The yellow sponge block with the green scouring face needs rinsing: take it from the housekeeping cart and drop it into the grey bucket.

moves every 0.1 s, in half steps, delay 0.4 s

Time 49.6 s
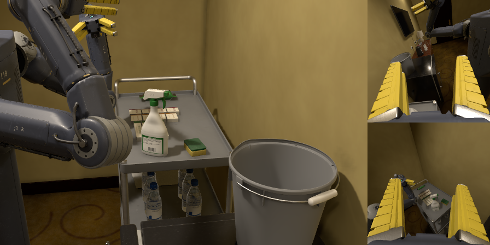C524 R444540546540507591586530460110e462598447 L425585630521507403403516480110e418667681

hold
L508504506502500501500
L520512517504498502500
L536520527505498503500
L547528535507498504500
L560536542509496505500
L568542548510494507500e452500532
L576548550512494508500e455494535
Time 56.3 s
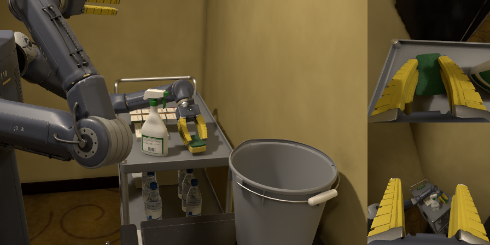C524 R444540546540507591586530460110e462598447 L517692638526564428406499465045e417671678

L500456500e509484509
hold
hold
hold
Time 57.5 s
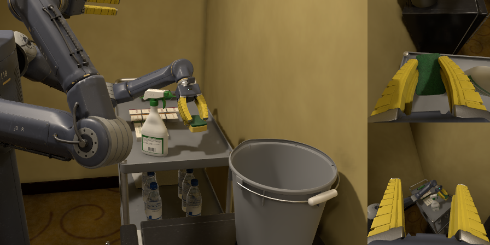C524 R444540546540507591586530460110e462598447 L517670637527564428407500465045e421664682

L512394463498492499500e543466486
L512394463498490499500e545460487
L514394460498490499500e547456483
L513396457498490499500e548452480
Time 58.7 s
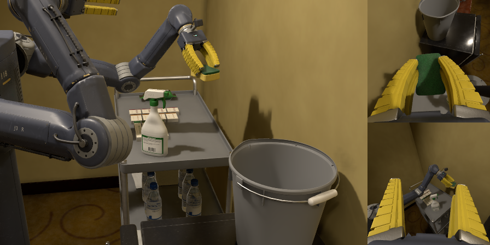C524 R444540546540507591586530460110e462598447 L525609614542562434415500447045e445639673

L523420424498490499500e536420460
L526432414499490497500e534430452
L529452405497488496500e530442446
L532472397497488496500e527454442
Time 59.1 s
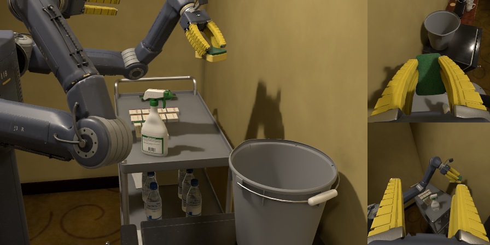C524 R444540546540507591586530460110e462598447 L529589602548561437420501440045e454623668

L533496396496490498500e522468444
L533514396498490499500e520484438
L533530396499488497500e518494439
L532540397497490496500e515496445
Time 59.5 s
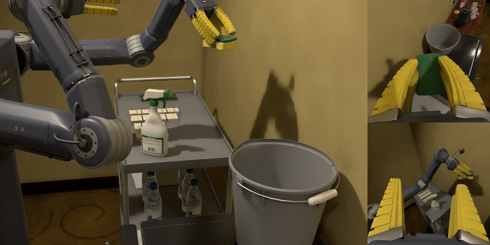C524 R444540546540507591586530460110e462598447 L534576583553560441425501434045e462608658

L532548402497490496500e512500446
L533554405497490496500e510498445
L532560406498490499500e509498444
L532564411498490499500e508502441
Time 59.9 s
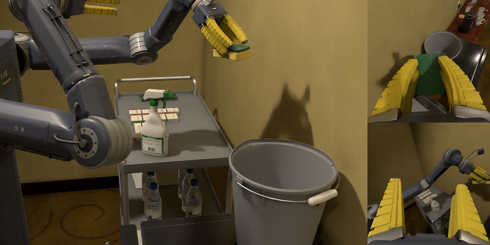C524 R444540545540507591586530460110e462598447 L541579561558560445430501428045e466602645

L535570414499488497500e506506440
L535574419497488496500e506514436
L535578423496490498500e502514434
L537584427498490499500e501512433
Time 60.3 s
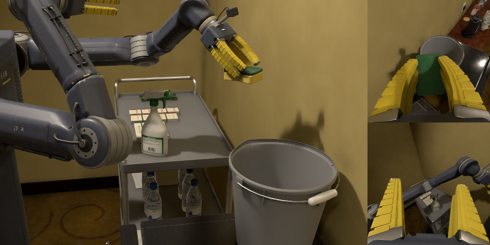C524 R444540546540507591586530460110e462598447 L548590541562559448436500423045e468601633

L539586432499490497500e499514428
L538588434499490497500e495518426
L537588440498490499500e492518424
L535584448498490499500e491512426
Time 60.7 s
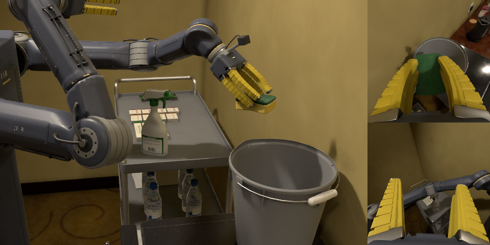C524 R444540546540507591586530460110e462598447 L556606524567557453442500418045e470602619

L530574459498492499500e488514431
L525562468498494499500e486514439
L519548476499494497500e489508452
L513534484
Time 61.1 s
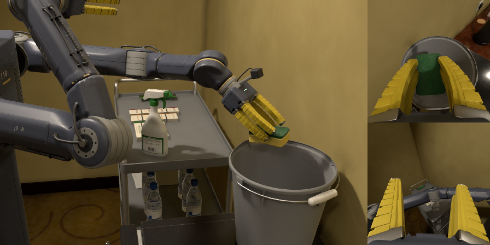C524 R444540545540507591586530460110e462598447 L564623511571557457448500414045e469604603

L506520492500498500500
hold
hold
hold
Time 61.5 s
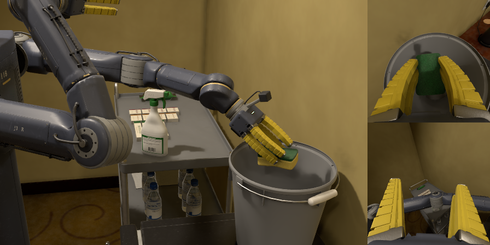C524 R444540546540507591586530460110e462598447 L569634504573555460452500412045e466606591

L500502500502500501540
L500502500500500500540
L500500500500500500540
L499500502500500500540
L500500500500500500540
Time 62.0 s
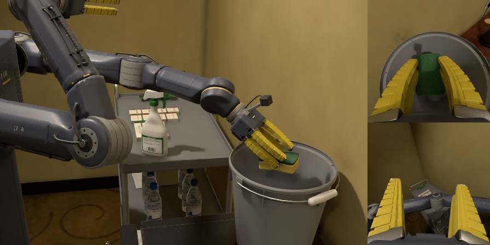C524 R444540545540507591586530460110e462598447 L570636503573556461453500412045e466607588

L500500500500500500540
L500500500500500500537
hold
hold
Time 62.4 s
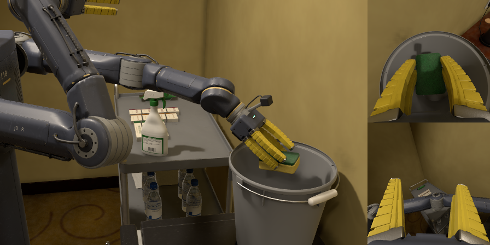C524 R444540546540507591586530460110e462598447 L570636504573556461453500412060e466607588

hold
L497492501
L490478506
L481460511
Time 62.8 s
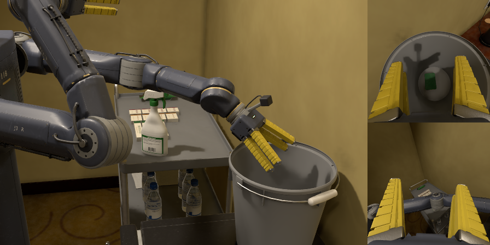C524 R444540546540507591586530460110e462598447 L570636504573556461453500412110e466607588

L474446516
L465436520
L458428526
L451424529
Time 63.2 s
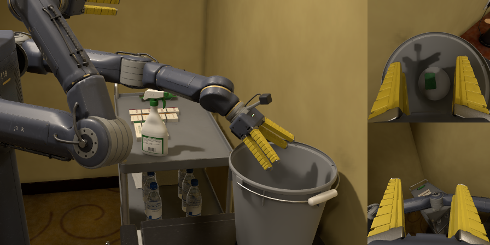C524 R444540545540507591586530460110e462598447 L569634504573556461453500412110e466606590

L448426532
L451436531
L457446527
L465458520
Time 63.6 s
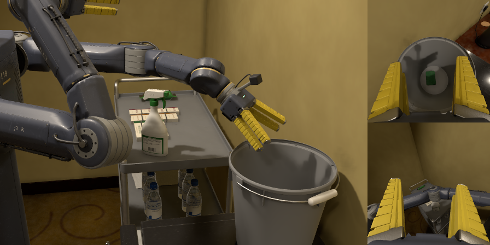C524 R444540546540507591586530460110e462598447 L562621508574555461453500412110e469598601

L472468515
L484480510
L493492505
hold
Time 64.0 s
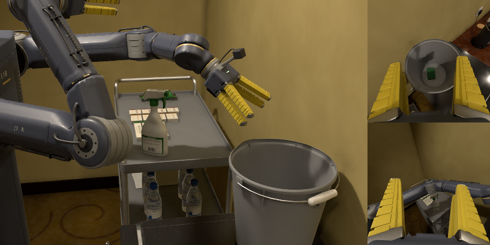C524 R444540546540507591586530460110e462598447 L551607515574555461453500412110e469589613

hold
hold
hold
hold
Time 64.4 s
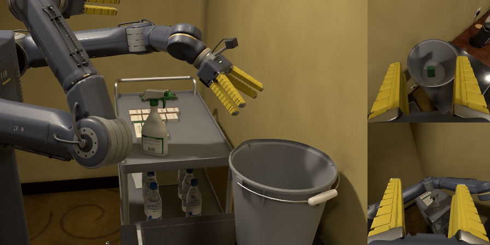C524 R444540546540507591586530460110e462598447 L547603517573556461453500412110e469586617

hold
hold
hold
hold
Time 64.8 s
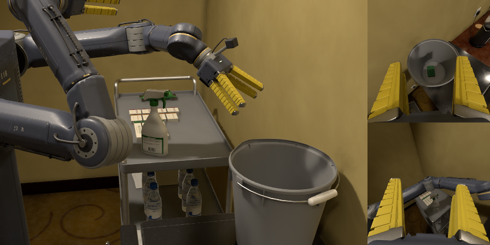C524 R444540546540507591586530460110e462598447 L547603517573556461453500412110e469585617

hold
hold
hold
hold
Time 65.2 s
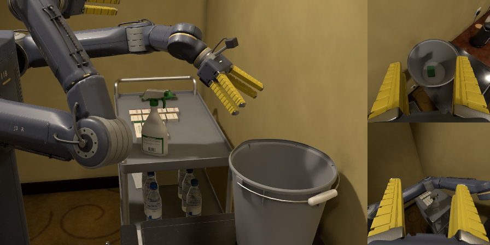C524 R444540546540507591586530460110e462598447 L547603517573556461453500412110e469585617

done
